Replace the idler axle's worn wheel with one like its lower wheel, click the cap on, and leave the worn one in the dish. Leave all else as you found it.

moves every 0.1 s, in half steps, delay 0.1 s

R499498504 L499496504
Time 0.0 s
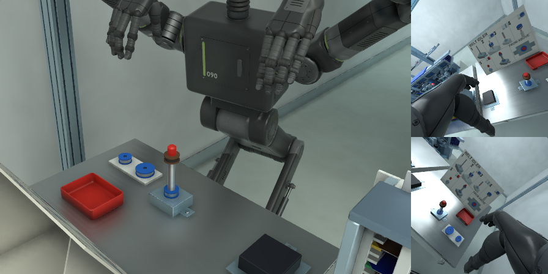C530 R467578482500600500450500413096t515488623i521606624m504606625r487607622l472604602e420549553 L532570430500600500550500587096t515512623i521394624m504394625r487393622l472396602e611544487

hold
Li501500500r500511501l500502501
Li502500500m501500500r500542494l502524507
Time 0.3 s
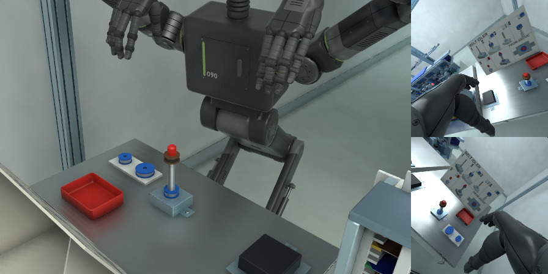C530 R467578482500600500450500413096t515488623i521606624m504606625r487607622l472604602e420549553 L532570430500600500550500587096t515512623i521394624m504394625r487394622l472396602e611544487

Li502500500m502500500r502563467l506554496
Lr503549448l507560468
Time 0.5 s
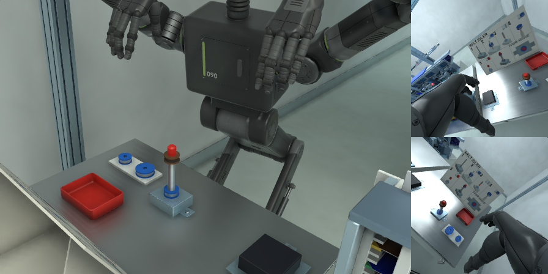C530 R467578482500600501450500413096t515488623i521606624m504606625r487607622l472604602e420549553 L532570430500600500550500587096t515512623i523395624m505394625r487425619l473413608e611544487

Ll505536455
Ll501509466
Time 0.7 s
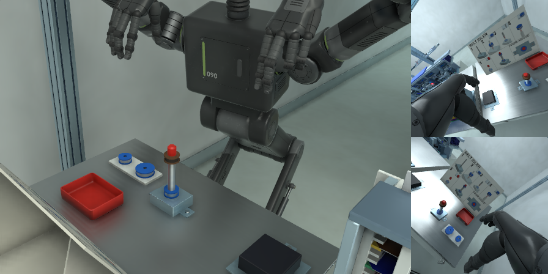C530 R467578482500600501450500413096t515488623i521606624m504606625r487607622l472604602e420549553 L532570430500600500550500587096t515512623i523395624m506394625r490460579l478460585e611544487

Ll500499485
Lr500500498l501500496
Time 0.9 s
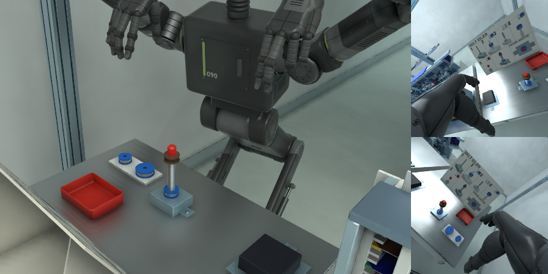C530 R467578482500600501450500413096t515488623i521606624m504606625r487607622l472604602e420549553 L532570430500600500550500587096t515512623i523394624m506394625r490461571l479462563e611544487

Lr500499496l500500497
Ri501500500r500489501l500498501 Lr500500498l500500499
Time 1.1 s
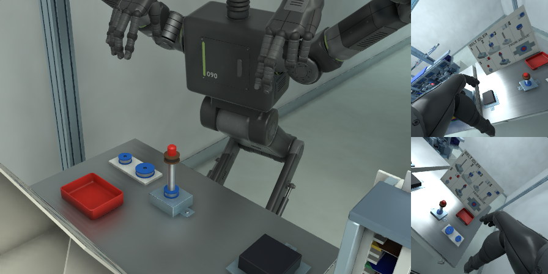C530 R467578482500600501450500413096t515488623i521606624m504606625r487607622l472604602e420549553 L532570430500600500550500587096t515512623i523394624m506394625r490461569l479462561e611544487

Ri502500500m501500500r500458494l502476507 Lr500500498
Rm502500500r502437467l506446496 Lr500499499l500499500
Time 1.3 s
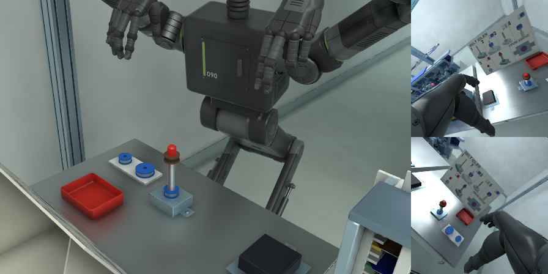C530 R467578482500600501450500413096t515488623i522605624m504606625r487598623l472602604e420549553 L532570430500600500550500587096t515512623i523394624m506394625r490461568l479462560e611544487

Rm502500500r503451448l507440468 Lr500499499
Ri501500500l505464455
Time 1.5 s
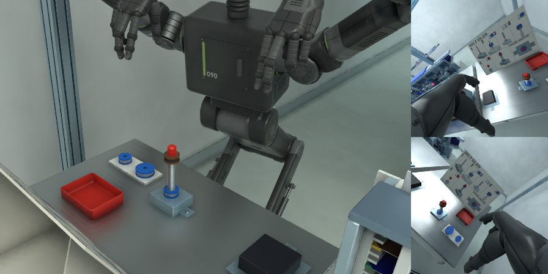C530 R467578482500600501450500413096t515488623i523605624m505606625r489548601l476560605e420549553 L532570430500600500550500587096t515512623i523394624m506394625r490460567l479461560e611544487

Rl501491466
Rl500501485
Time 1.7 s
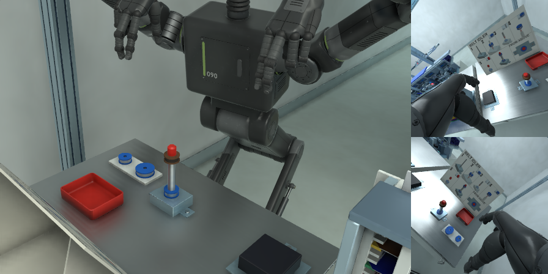C530 R467578482500600501450500413096t515488623i523605624m506606625r490539572l479537569e420549553 L532570430500600500550500587096t515512623i523394624m506394625r490460567l479461560e611544487

Ri500498501r500501495l500501494 Li500502501
R494506499498494500500t500506501i500491501m500494500 L483502505500502500500t500494501i500509501m500506500
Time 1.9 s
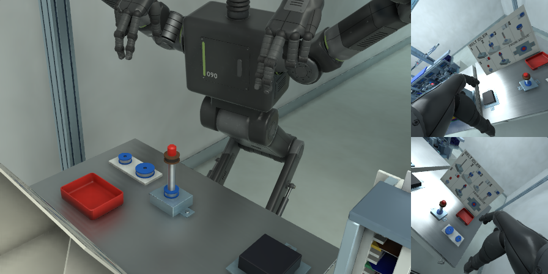C530 R467578482500600501450500413096t515488623i524605624m506606625r490539570l479539561e420549553 L532570430500600500550500587096t515512623i523395624m506394625r490460567l479461560e611544487

R483518495498484500500t500511501i500486501m500488500 L459506509500504500500t500489501i500514501m500512500
R468534489498474500500t500512501i500488500m500488500 L427512512500506500500t500488501i501512500m500512500
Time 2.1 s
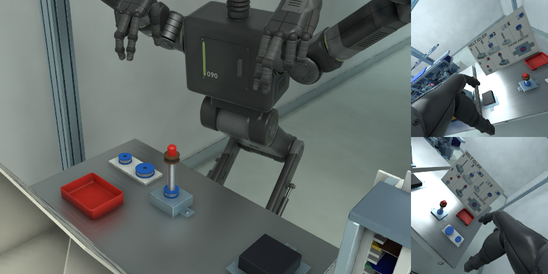C530 R467579482499600500453500412094t515492624i524598626m506602625r490540566l479539560e419550553 L531570430500600500551500586094t515508624i523402626m506398625r490460567l479461560e610543487

R459546484498466500500t500512500i500490500m500488500 L405516515498508500500t500488500i501510500m500512500e441486475
R455552483496462501500t500512500i500489500m500488500 L393518515498510500500t500488500i500511500m500512500e434502456
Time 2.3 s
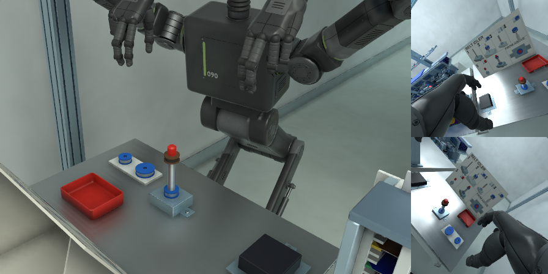C530 R463583480499600500462499408077t515500624i524590626m506594625r490540566l479539559e416553554 L523572431500600500552500585077t515500624i524410626m506406625r490460567l479461560e606542486

R456552481496460501500t500513500i500489500m500488500 L391520516500510500500t500487500i500511500m500512500e428516445
R456552481496460501500t500506500i500499500m500498500 L393522515500510500500t500488500i500511500m500512500e423518448
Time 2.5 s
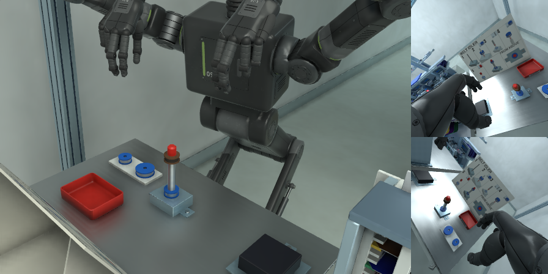C530 R459588478499600498475498403062t515508624i524583626m506586625r490540566l479539559e411559556 L511574432500600500556500583062t515492624i524417626m506414625r490460567l479461560e599541482

R456552481496460499500t501519498i499493499m500492498r500501498l500500498 L397524517500510500500t500489500i500505500m500510500e424520454
R461546484496464499500t500502500i500498500m500496500r500501500l501500500 L407540515500510502500t500497500i500505500m500505500e434530454
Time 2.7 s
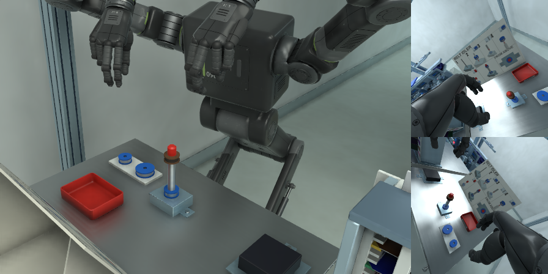C530 R454594476499600497489497401055t515513624i524581626m506583625r490540566l479539559e406566558 L501576434501600500558500581047t515485624i524424626m506422625r490460567l479461560e591543477

R466538487498470500500t500509499i500493499m500493499r500500499 L425564512500510502500t500498500m500503500e449550447
R478526491498480500500t499494501i501501500m500500501r500500501l500500501 L453588508500510502500t500499500r500500499e474558450
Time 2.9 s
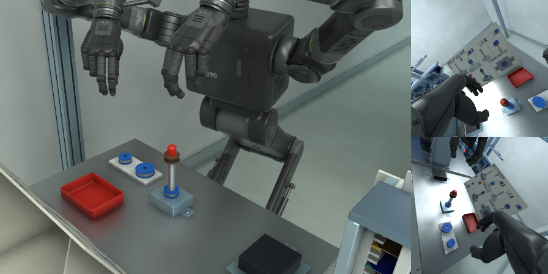C530 R450599474500600496501496400044t515519624i523577625m506578625r490541565l479539559e403572560 L491581435501600500561500579042t515482624i524426626m506425625r490460567l479461560e584545472

R493510495498490500500 L480600503498508502500t501490499i499506499m500506499r500500497l500500498e496550462
Rr500500501 L498596502498506502500t500498500i500501500m500501500r500500499l501500500e508540474
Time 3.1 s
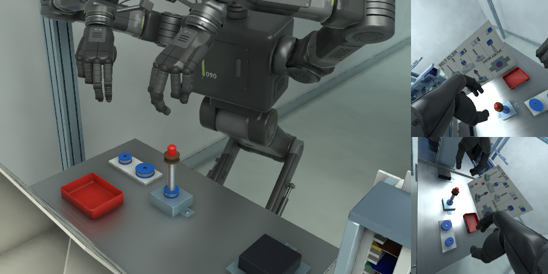C530 R448602473501600496507496400044t515519624i524576625m506577625r490541566l479539559e401575561 L487591435501600500564499577039t515481624i524427626m506427625r490460566l478461560e581551467

L505582503i500498500r500500501e509530482
L502552502500502500500l500500501e502520488
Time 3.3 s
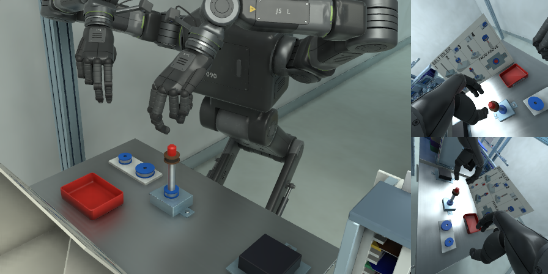C530 R448601473500600496508496400048t514515625i524578625m506578625r490541566l479539559e401576561 L487601436500600500565500576033t516477624i523429625m506429625r490460565l479461559e582555464

L500522502
hold
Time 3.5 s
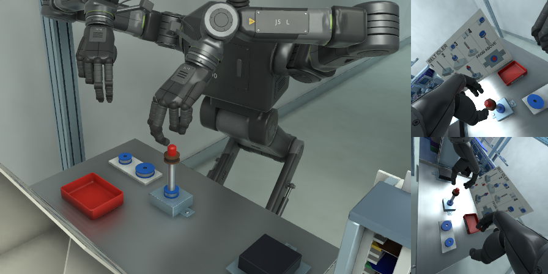C530 R448601473500600495508495400048t514515625i524578625m506578625r490540566l479539559e401575561 L487605435500600499566500575037t515479624i524427625m506427625r490460566l479461560e582557463

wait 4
R503496504 L502496502
hold
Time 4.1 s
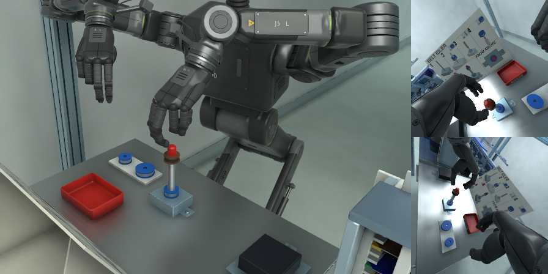C530 R448601473500600496508496400048t514515625i524578625m506578625r490540566l479539559e401575561 L487605436500600500566500575038t515479624i524426625m506427625r490460566l479461560e582558463

L502496502
hold
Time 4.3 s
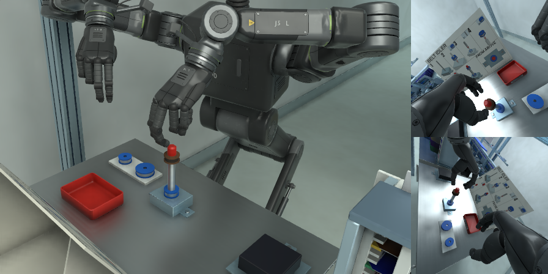C530 R448601473500600496508496400048t514515625i524578625m506578625r490540566l479539559e401575561 L487605436500600500566500575038t515479624i524426625m506427625r490460566l479461560e582558463

hold
L501512504t500496500i500504500m500503500
L501528504502500502500i500502500m500502500
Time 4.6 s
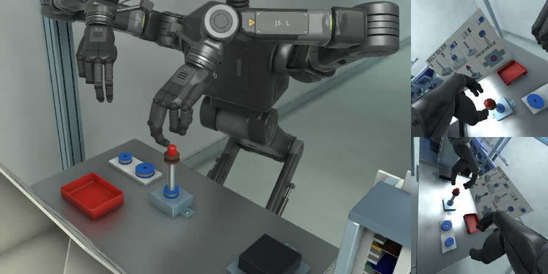C530 R448601473500600496508496400048t514515625i524578625m506578625r490540566l479539559e401575561 L487605436500600500566500575038t515479624i524426625m506427625r490460566l479461560e582558463

L502536502t501487498i499506499m500506499r500500498l500500498
L502530502500500500500t500496500i500504500m500504500r499500500l501500500
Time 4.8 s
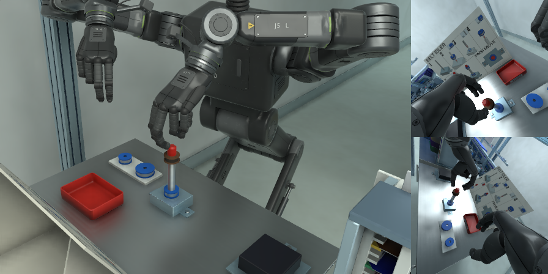C530 R448601473500600496508496400048t514515625i524578625m506578625r490540566l479539559e401575561 L487608436500600500566500575033t515477624i524429625m506429625r490460566l479461560e582559462

L500518502t499497500i500504500m500505500
L500508502t499499501i501503501m500504501r500500501l500500501
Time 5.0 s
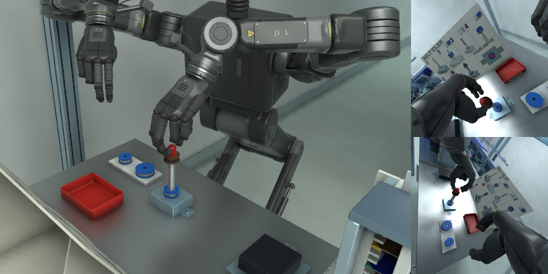C530 R448601473500600496508496400048t514515625i524578625m506578625r490540566l479539559e401575561 L487611436500600501566500576023t516470624i523432625m506433625r490460565l479461559e583560462

Lt500497500i500505500m501505500
Lt500496500i500505500m501505500
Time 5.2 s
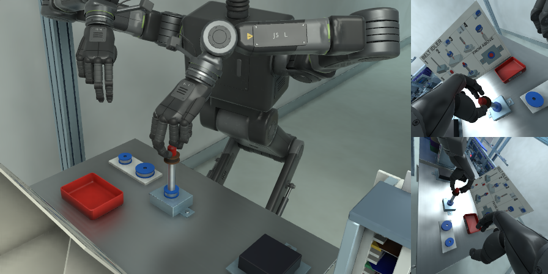C530 R448601473500600496508496400048t514515625i524578625m506578625r490540566l479539559e401575561 L487613436500600500566500575021t515471624i524434626m506435625r490460566l479461560e582560462

Lt500496500i500506500m500506500
Lt500496500i500505500m500505500
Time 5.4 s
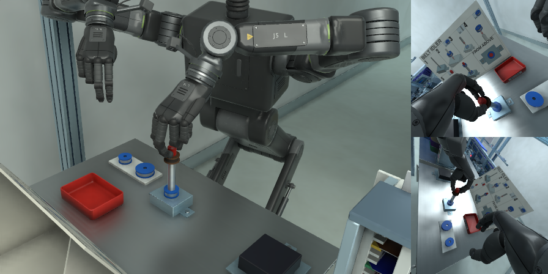C530 R448601473500600496508496400048t514515625i524578625m506578625r490540566l479539559e401575561 L487613436500600500566500575016t515468624i524437626m507438625r490460566l478461560e583560462

Lt500501500i500506500m500501500
Lt500493498i499504499m500504498
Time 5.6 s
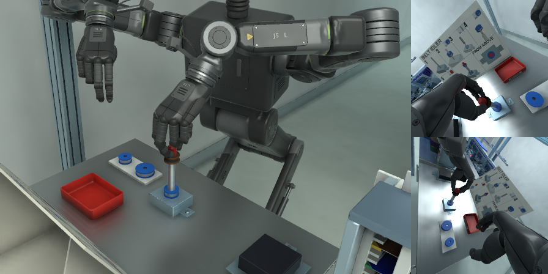C530 R448601473500600496508496400048t514515625i524578625m506578625r490540566l479539559e401575561 L487613436500600500566500575012t515468625i524440626m507440626r490460566l478461560e583560462

L501496504t502482494i498508497m499509496r500500497l501500498
L501492504t503475490i498511495m499513494
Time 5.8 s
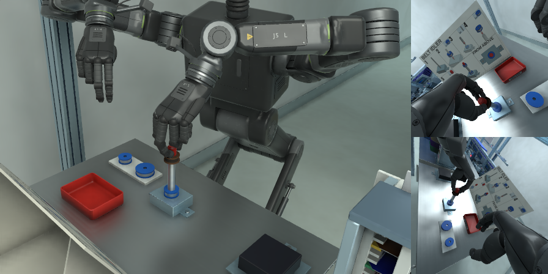C530 R448601473500600496508496400048t514515625i524578625m506578625r490540566l479539559e401575561 L487613436500600500566500575011t515467624i524441626m507441626r490460566l478461560e582560462

L502486502t502480493i498509496m499510495r500500497l501500497
L500480502t502480493i498510496m499511495r500500497
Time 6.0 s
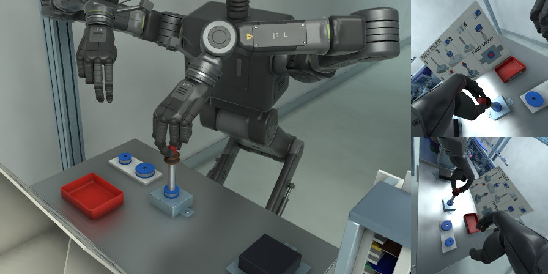C530 R448601473500600496508496400048t514515625i524578625m506578625r490540566l479539559e401575561 L487613436500600501566499576009t515466624i524441626m506441626r490460564l479461558e582560462

L500476502t502478491i498512495m499512494r500500497l501500497
L503476504t502479492i498511496m500510495r500500497
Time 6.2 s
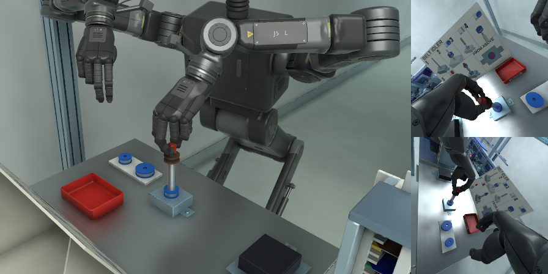C530 R448601473500600496508496400048t514515625i524578625m506578625r490540566l479539559e401575561 L487610436500600500566500575009t515466624i524441625m506442625r490460562l479461556e583559462

L502476502t502480492i498510496r500500497l500500498
L500476500t501481493r500499497l500500498
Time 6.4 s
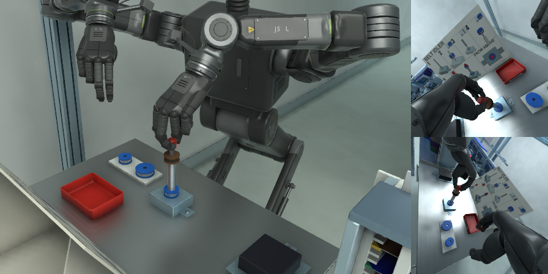C530 R448601473500600495508495400048t514515625i524578625m506578625r490540566l479539559e401575561 L487608436500600500566500575008t516465624i524442625m506442625r490460560l479461555e583559462

Lt500481493l500500498
hold
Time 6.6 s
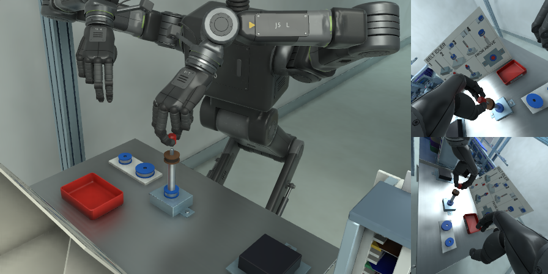C530 R448601473500600496508496400048t514515625i524578625m506578625r490540566l479539559e401575561 L487606436500600500566500575008t517465624i524441625m506442625r490460558l479460553e582558463

Lr499499498l500499499
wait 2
Lt499481493r500498499l500499499
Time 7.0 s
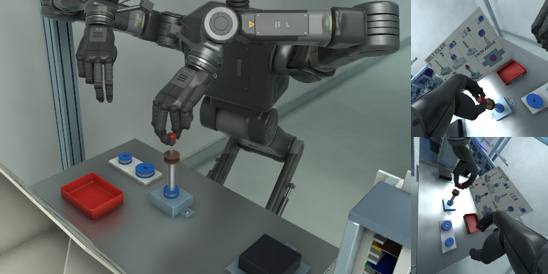C530 R448601473500600496508496400048t514515625i524578625m506578625r490540566l479539559e401575561 L487606436500600500566500575008t517465624i524441625m506442625r490459556l478460552e582558463

R511498492 L508490497t498485495i498509497m500508497
R530498475 L518474485t498487495i498508497m500507497l500499499
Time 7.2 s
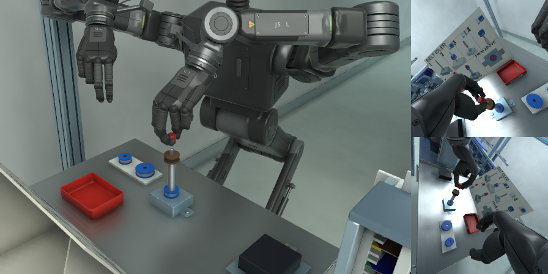C530 R448601473500600496508496400048t514515625i524578625m506578625r490540566l479539559e401575561 L487606436500600500566500575008t516465624i524441625m506442625r490458556l478459551e582558463

R553498453 L537468466t498488496i498507498m500506497e526510500
R571496436 L558480444t499489496i498506498e540522496
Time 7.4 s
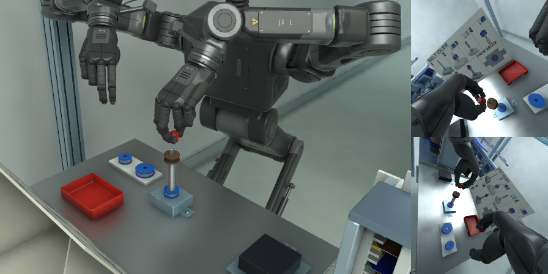C530 R452601470501600496508496400048t514515625i524578625m506578625r490540566l479539559e402575558 L489603434500600500566500575009t516465624i524442625m507442625r490457556l478458551e583557463

R579496426 L572494430t499490497m499505497e548528496
R581496424500500500500 L575496427t499491497i499506498e548528498
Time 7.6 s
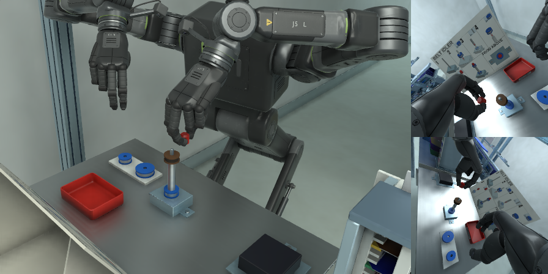C530 R459601463501600496508496400048t514515625i524578625m506578625r490540566l479539559e407573551 L495602427500600500566500576009t516465624i524441625m507442625r490457556l478458551e587559463

R581498424 L575496427i499505498m500505498e542528499
R579496426 L574496429e536524500
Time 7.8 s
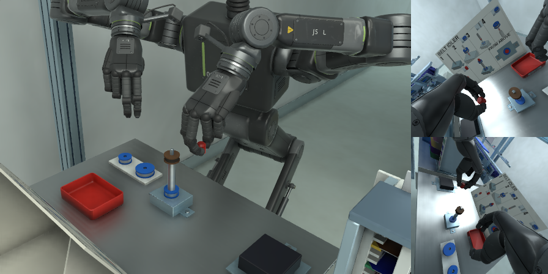C530 R468601455501600497508497400048t514515625i524578625m506578625r490540566l479539559e413571542 L503602419500600501566500575009t515466624i524441625m506442625r490457556l478458551e593562463

R579498426 L572496430e530524499
R579496426 L574496429e526524498
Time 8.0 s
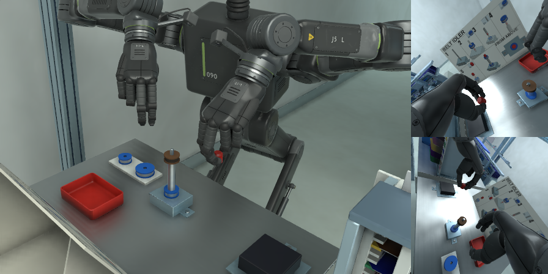C530 R476601447501600497508497400048t514515625i524578625m506578625r490540566l479539559e421570534 L510602412500600501566500575009t515466624i524441625m506442625r490457556l478458551e597565463

R563512439 L566496435e518522497
R539534463 L554496447t498489497i499506498m500506498
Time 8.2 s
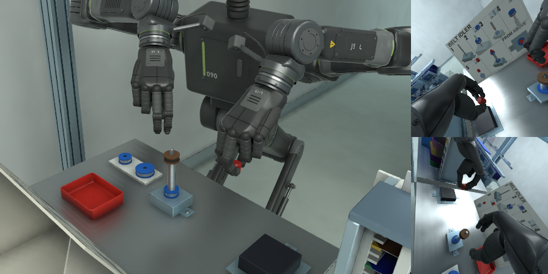C530 R484601439500600497508497400048t514515625i524578625m506578625r490540566l479539559e430569527 L518602404500600501566500575009t515466624i524441625m506441625r490457556l478458551e600567463

R514542486 L535496466
R502522500 L514496488
